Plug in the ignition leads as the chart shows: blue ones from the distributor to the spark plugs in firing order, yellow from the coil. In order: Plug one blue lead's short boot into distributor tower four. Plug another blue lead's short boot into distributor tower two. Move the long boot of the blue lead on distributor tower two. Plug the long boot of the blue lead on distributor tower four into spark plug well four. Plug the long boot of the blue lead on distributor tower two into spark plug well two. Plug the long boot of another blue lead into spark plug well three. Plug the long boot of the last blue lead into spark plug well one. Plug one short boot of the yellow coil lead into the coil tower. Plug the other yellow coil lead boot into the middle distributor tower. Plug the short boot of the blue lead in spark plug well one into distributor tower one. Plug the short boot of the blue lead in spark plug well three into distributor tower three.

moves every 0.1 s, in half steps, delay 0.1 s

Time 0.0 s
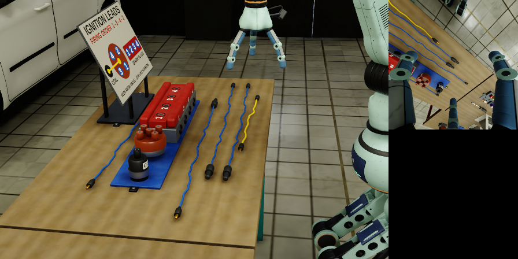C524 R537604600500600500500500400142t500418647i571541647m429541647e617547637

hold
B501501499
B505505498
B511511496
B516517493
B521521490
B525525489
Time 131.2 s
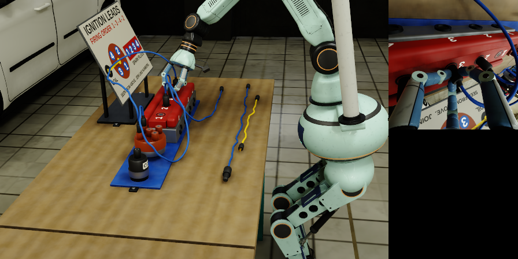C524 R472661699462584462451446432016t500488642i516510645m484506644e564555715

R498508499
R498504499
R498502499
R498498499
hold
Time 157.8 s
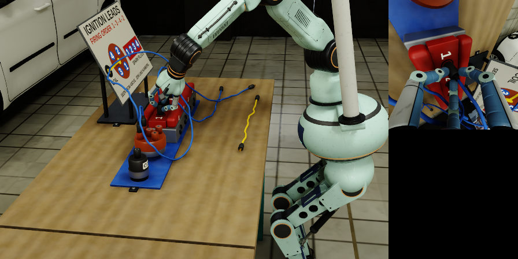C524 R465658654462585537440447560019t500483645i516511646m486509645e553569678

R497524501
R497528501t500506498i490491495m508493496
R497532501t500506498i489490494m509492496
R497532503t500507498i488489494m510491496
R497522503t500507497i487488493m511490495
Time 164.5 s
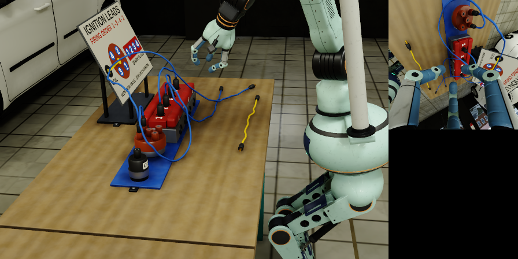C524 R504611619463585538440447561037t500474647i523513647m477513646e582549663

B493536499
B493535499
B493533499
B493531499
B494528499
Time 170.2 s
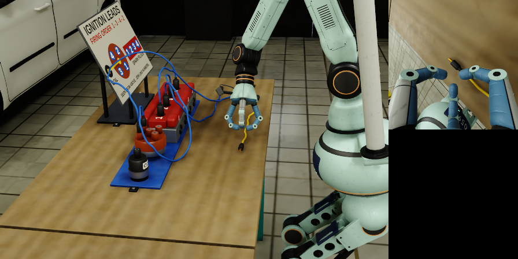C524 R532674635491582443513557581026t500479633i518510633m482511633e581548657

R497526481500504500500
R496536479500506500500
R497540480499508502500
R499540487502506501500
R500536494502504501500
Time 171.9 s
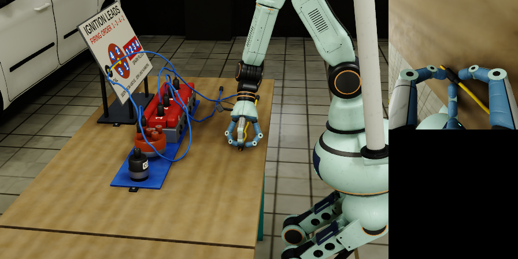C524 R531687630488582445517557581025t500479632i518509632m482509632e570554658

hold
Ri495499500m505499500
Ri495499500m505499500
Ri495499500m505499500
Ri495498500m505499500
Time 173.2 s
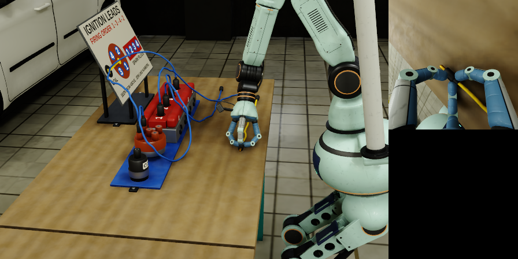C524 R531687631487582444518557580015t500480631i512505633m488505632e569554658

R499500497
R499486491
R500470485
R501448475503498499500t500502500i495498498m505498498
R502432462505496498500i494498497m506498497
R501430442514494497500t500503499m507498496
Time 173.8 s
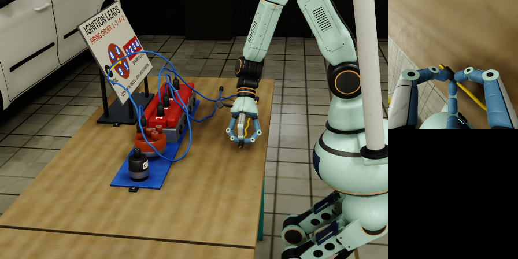C524 R531680627488583445517556581012t500482631i511505632m489505632e576550655

R503436423521490496500i493497495m508497495
R501446410526486493500i492497495
R501458406529486492500t500502499i491497494m509497494
R499470405530486495500t500502499i490497493m510497493
R500480408532486496500t500503499i489497493
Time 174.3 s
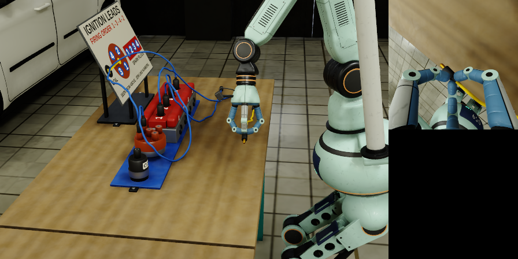C524 R532665607496593463510537592009t500484630i511504632m489504632e592544649

R501486410531486497500i488496492m511497492
R498488413531484497500i487496491m512496492
R492488417533484498500t500503499i487496490m513496491
R486488421532486500500t500506498i486494490m514494491
R475486428532486502500t500506497i485494489m515494489
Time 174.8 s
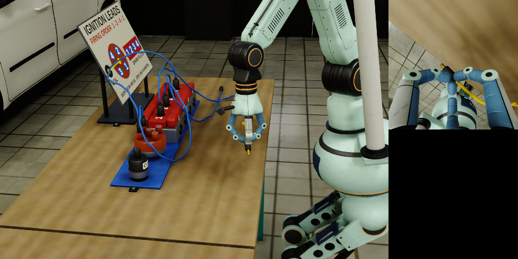C524 R531660583502600493497507600008t500486629i510504632m489504632e582548636

R463486436532486502500t500506498i484493489m516493489
R450484448532486502500t500504499i483494488m517494488
R439482463531484504500t500504499m517494487
R434482482533484504500t500505499i482494486m518494486
R431482496533484504500m519494486
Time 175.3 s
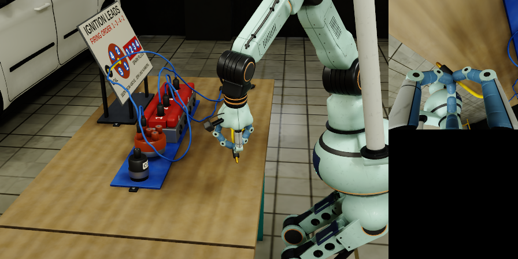C524 R520656568499597524483476596003t500491627i510501633m490501633e571560615

R429484504532484506500i481493486
R428484512531484508500i481493485m519493485
R426484518533484509500
R425484522532484511500t500506498
R423486521532484511500
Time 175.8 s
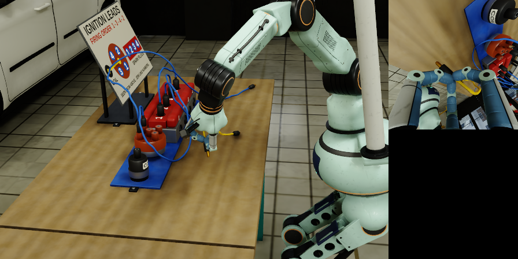C524 R498650571487584553472445579002t500492628i509501634m490501634e560577601

R420484522532484511500
R415484524533484513500
R410484526533484513500
R405484527530484512500i480492484m520492484
R402486530527484513500
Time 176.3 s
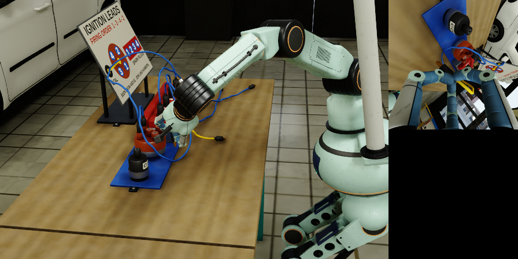C524 R477645577472565571470424558002t500492628i509502634m490502634e554590595

R407490528523486511500
R415498524520488510500
R437512518512492507500
R461522512
R481516505
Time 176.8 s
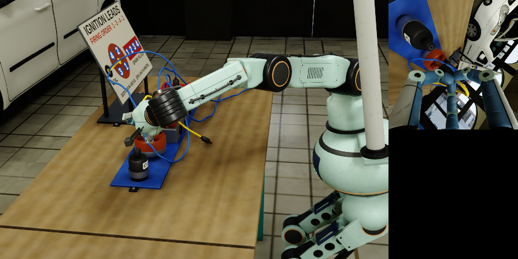C524 R455643583460548578472413540002t500492628i509502634m490501634e546612591

R493506501
hold
hold
hold
hold
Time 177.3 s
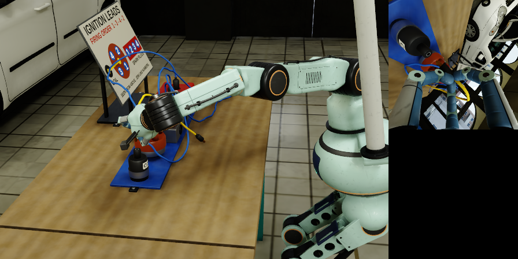C524 R452645584459547578472412539002t500492628i509502634m490501634e544616591

R499512497506500500500
R500522496511500500500
R500526494511500500500
R503520499510500502500
R502512501
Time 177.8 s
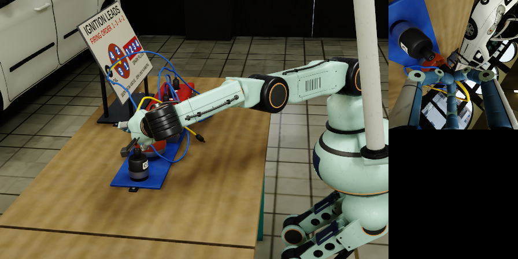C524 R452649583459543580472410534002t500492628i509502634m490501634e545626589

hold
hold
hold
hold
R500504500501500498500e502510501
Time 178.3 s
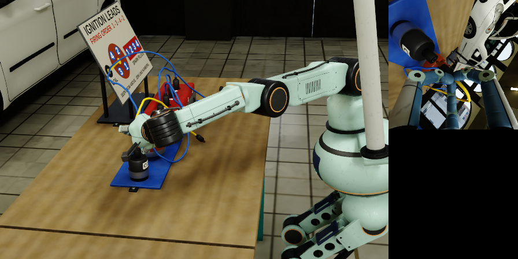C524 R452650584459541582473409531002t500492628i509502634m490501634e545628588

R503510499500500496500e502514501
R502512501e499498502
R502510501e500482504
R500504500e500482506
Re501494503
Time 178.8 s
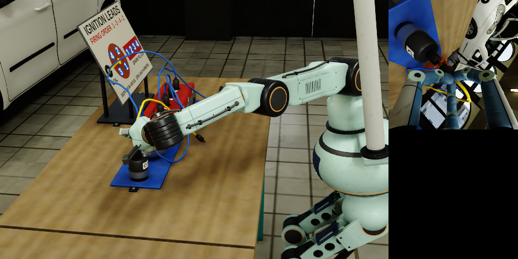C524 R453652583459542581471410532002t500492628i509502634m490501634e545627589

R500502500
hold
hold
hold
R498506499e502522501
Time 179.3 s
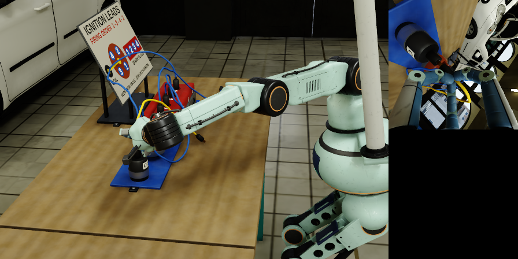C524 R453652583459542581471410532002t500492628i509502634m490501634e544627589

R498512499e503544497
R498516499e502530501
R498520499e501504503
R500520500e500494504
R500522500t500506497i480491483m521492483e501496503
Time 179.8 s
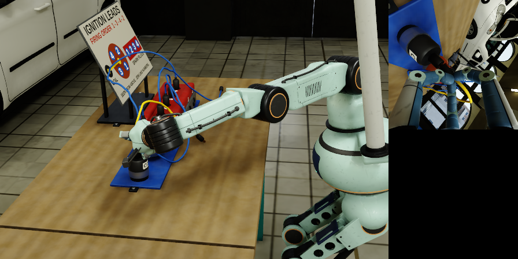C524 R453655583459541581472410532001t500493628i509503634m490502635e545632588

R498524499e500506504
R498522499i479489483e502510501
R498522499e501506503
R500520500m522489482e499500502
R497512501t500505497i479487482e500500504
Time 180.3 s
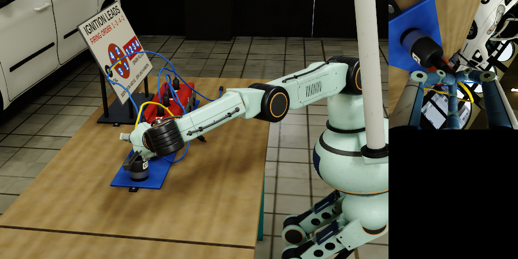C524 R453656583459541581472409532001t500495629i509506635m490504635e545631588

R500504500e502510501
R499498502t500505496
R500494500i478488482
R500494500
Re501492503
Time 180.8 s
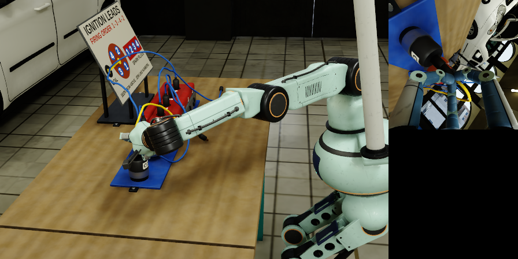C524 R452656583459542581471410532001t500494629i509503635m490502636e545631588

Ri478490481
hold
Ri479490481m522491481
Rt500502498i486494487m515495487
Rt500491501i500503494m500503494
Rt500484504i511509497m490509497
Rt500484505i513511498m488511498
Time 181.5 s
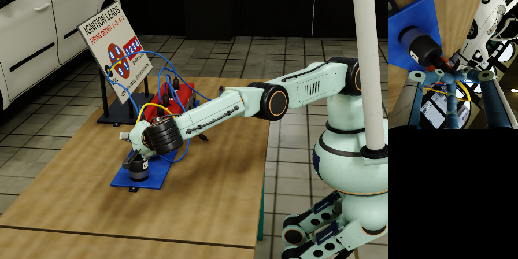C524 R452655583459542581471410532003t500491629i509502634m490501635e544630588

Rt500487504i513509500m489510500
Rt500494501i506504501m495505501
Rt500499499
Rt500501499
Ri499499500
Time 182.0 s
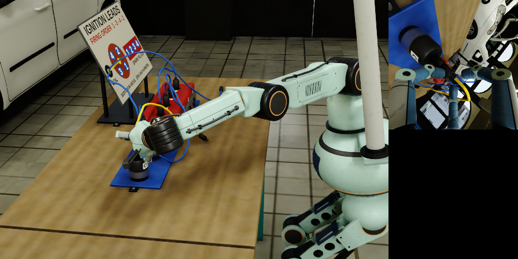C524 R453655583459542581471410532033t500475633i522513633m479512633e545630588

R500498500
R503496497e504486501
R503496497e504484501
hold
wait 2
R513490488
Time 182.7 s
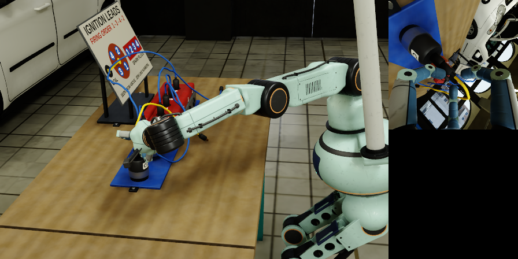C524 R453655583459542581471410532032t500476633i521512633m479512633e545628588

R530478478498500499500
R545468475494496498500
R553462480491492494500
R563454487487486488500
R579444497481482482500
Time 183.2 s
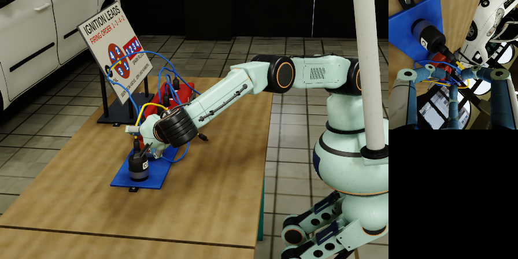C524 R461648578457545579468411533032t500476633i521512633m479512633e549607589

R587440513478478478500
R586442532476476473500
R580446549478474470500
R572452561478472468500
R561462568481472467500
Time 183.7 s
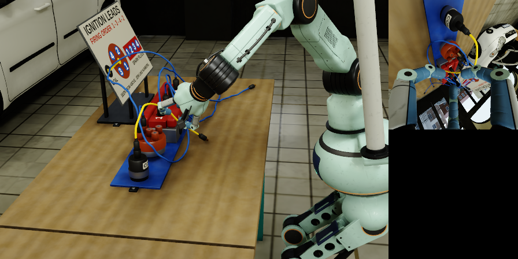C524 R483634583453566558444427538032t500476633i521512633m479512633e566565610

R554468571482472465500
R548476575485472462500
R540488578489472463500
R532502582491472462500
R523516582496472462500
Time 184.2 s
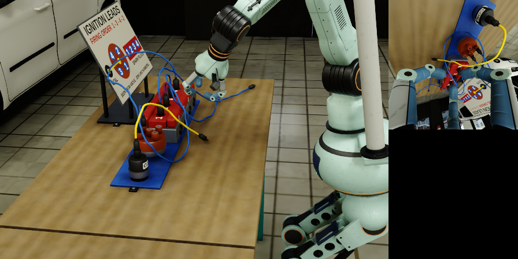C524 R499627602465587535415455527032t500476633i521512633m479512633e583548636

R516530584498472462500
R509542581500474463500
R503554579502472462500
R500566575506472464500
R498578570510472465500
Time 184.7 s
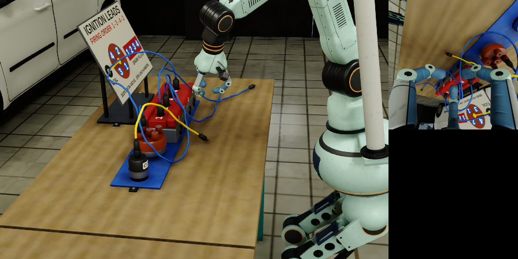C524 R503636624489596527401488503032t500476633i521512633m479512633e584547643

R499588558510474470500
R499594545510478474500
R500592528511482478500
R499584514508486486500
R498566506503494493500
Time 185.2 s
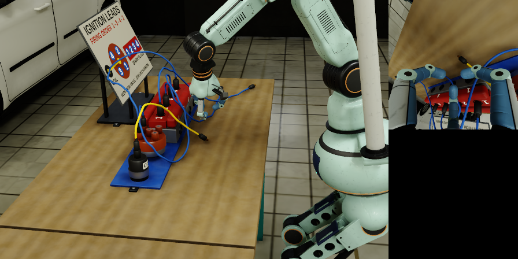C524 R504660639509593535403516481032t500476633i521512633m479512633e568555641

R500542500501498498500
R500518500
hold
hold
hold
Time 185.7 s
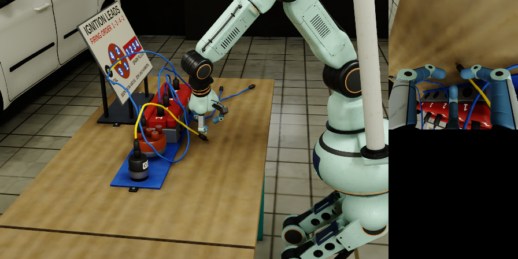C524 R504670640511592537404520478032t500476633i521512633m479512633e562559639

hold
R494520504503504503500
R486540509507508505500
R477548510507510505500
R470546510506510507500
R475534507504506506500
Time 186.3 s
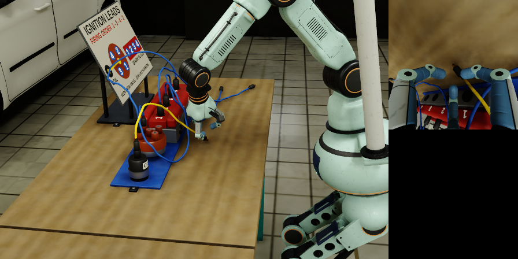C524 R501677641510591540403518484032t500476633i521512633m479512633e557563638

R481522505
R490510503
hold
R498500499
hold
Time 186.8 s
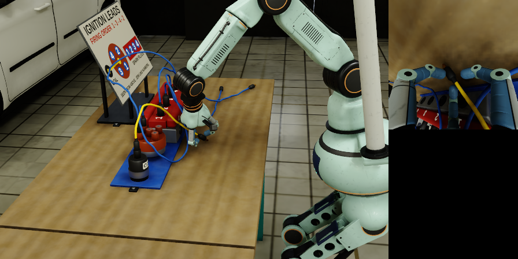C524 R496683643509591541402516487032t500476633i521512633m479512633e552567637

hold
hold
R497500501
R495500502501500498500
hold
R500500500
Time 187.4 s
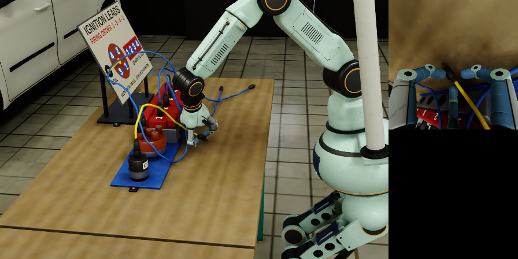C524 R496683643509591541402516487032t500476633i521512633m479512633e552568637

hold
hold
Rt500505500i496498500m505497500
hold
Ri496498500
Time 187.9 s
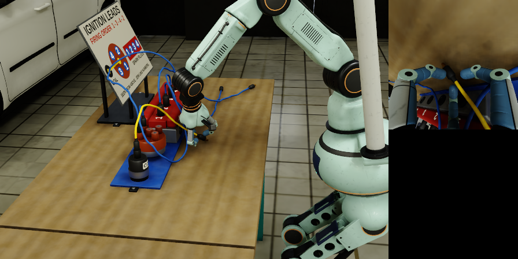C524 R496683643510591541402517487026t500479633i519511633m482511633e552568637

Rt500503500i496498500m505497499
Rt500498500i496498500m505497500
Ri496498500
Ri496497500m504497500
Ri496497500m505497500
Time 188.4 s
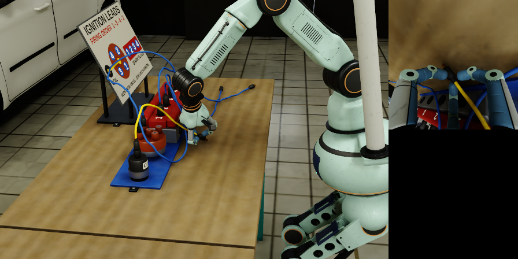C524 R496683643510591541402517487018t500479633i513508633m488507633e552568637

Ri496497500m505497500
Ri495498500m505497500
Rt500502500i499500499m501499499
Rt500508497i493496494m507496494
Rt500513494i487493489m513493488
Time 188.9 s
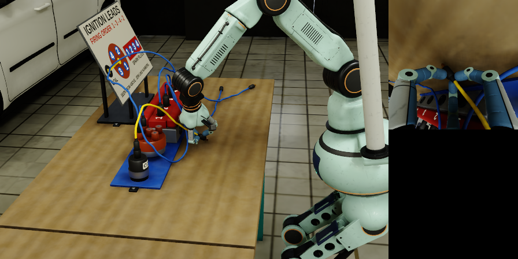C524 R496682643510591541402517487013t500479633i511506633m491505633e552568637

Rt500515492i483491486m517490485
hold
hold
hold
R500498500
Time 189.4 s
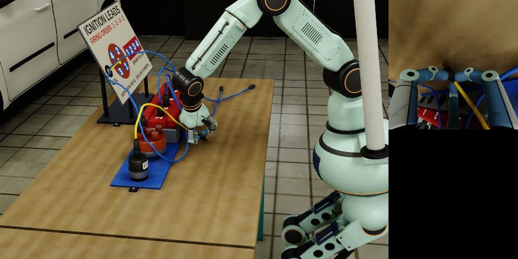C524 R496682643510590541402517487011t500482631i510506633m491506634e552568637

R504486495
R511470489
R515448484499502504500
R515430478494502509500
R509418473488504519500t500511494i484490486m518489484
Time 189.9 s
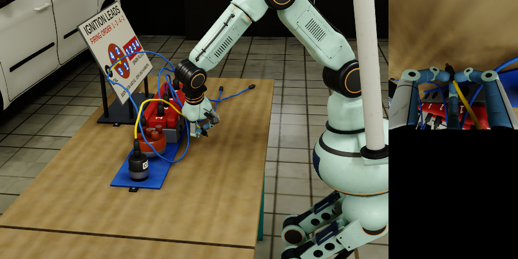C524 R498674640508591540402514487009t500484631i509506633m491505634e556564637

R498416471484508530500
R485424473482510534500
R474434473481510536500
R465446475481510536500
R458454477483510538500
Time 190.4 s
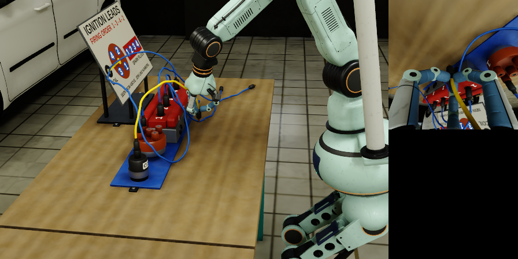C524 R494653632483595526401484495004t500485631i508504632m494504632e574551642

R455462478486508540500
R451468478489508539500
R444474478489510539500
R441478481490510541500t500511494i484492487
R435482480492510542500
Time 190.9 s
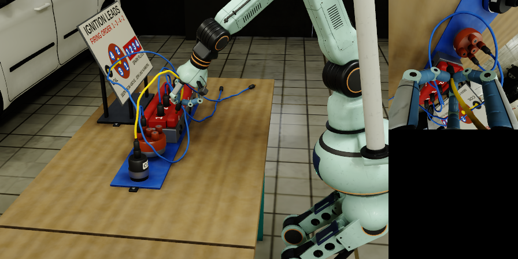C524 R477643625448584518416446509004t500485631i508503632m494504632e580548643

R429486478493508540500
R423494476496508537500
R425504477498506532500
R447520483498502521500i483491486m516490485
R471530493
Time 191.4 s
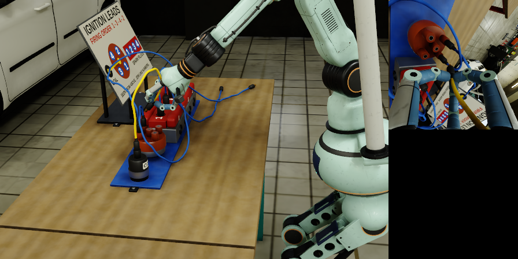C524 R460642619428567518435426516004t500485631i508504632m494504633e573552639

R487522499
hold
hold
hold
hold
R512496498497506497500
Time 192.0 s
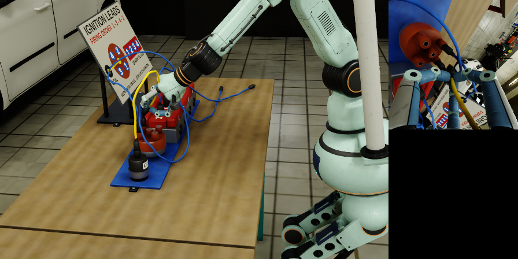C524 R457645619427566518436425516004t500485632i508504633m494504633e568555638

R521492496493514491500
R520490497488522487500
R514490497485528483500
R506492496482534480500
R501492498481536477500
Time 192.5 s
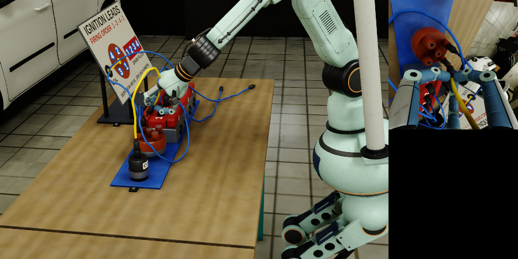C524 R461644619436573523434432532004t500485632i508504633m494504633e569554637

R496494499480540475500
R494494500477540476500
R492496499475542475500
R491496501478540474500
R491498501480538475500
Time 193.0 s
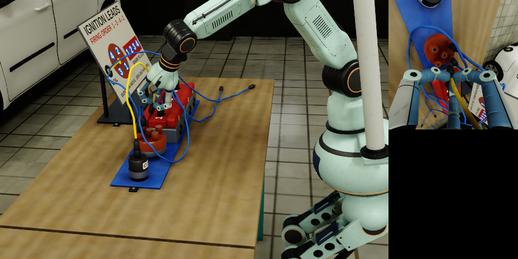C524 R461642618464590525440457567004t500485632i508503633m495504633e561560635

R489502500481536477500
R488506502482534480500
R486508503483530483500
R485512505487520488500
R485514505492512493500
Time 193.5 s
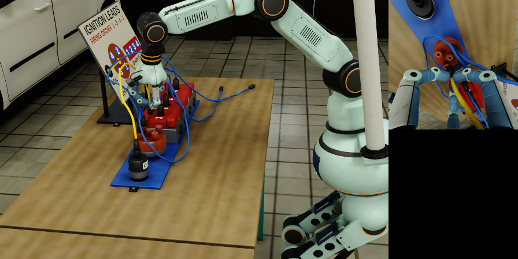C524 R459643618491598516460482590004t500485632i508503633m495504633e548572634

R493508501497506497500
hold
R500498500
hold
hold
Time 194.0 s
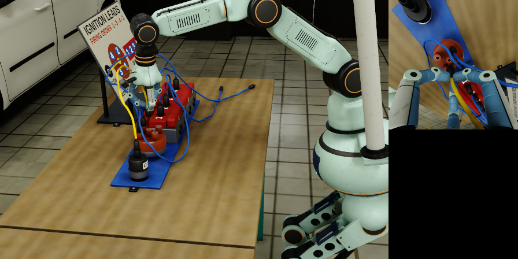C524 R458645619495599513465486593004t500485632i508503633m495505633e545576634

R497512501503502499500
R497524501503502497500
R498528499503500497500
R500524500503500497500
R501514503
